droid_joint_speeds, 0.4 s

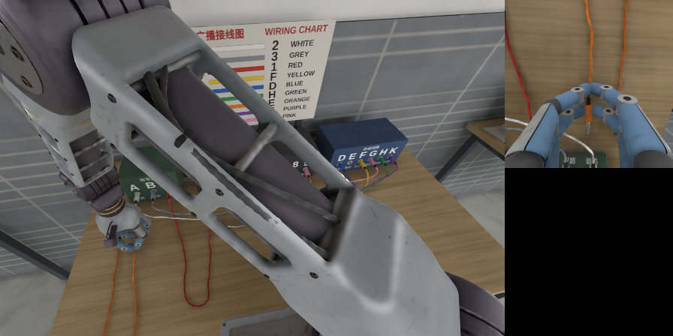R joints -51 50 99 4 33 -48, 593 447 35, -5 0 -100, -9 100 0, 0, tips 18 -2 147, 18 7 147, -18 10 145, -18 -12 145. Torso joints 486. Base. Head -10 47. Camera 251 177 637, 67 -12 -73, -17 -99 0

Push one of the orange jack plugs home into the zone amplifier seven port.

[0.16, -0.36, 0.28, -0.02, 0.09, -0.14, 1.00, 0.000, 0.000, 0.000, 0.000, 0.000, 0.000, 0.000, 0.000, 0.000, 0.000, 0.000, 0.000, 0.000, 0.000, 0.000, 0.000, 0.00, 0.00]
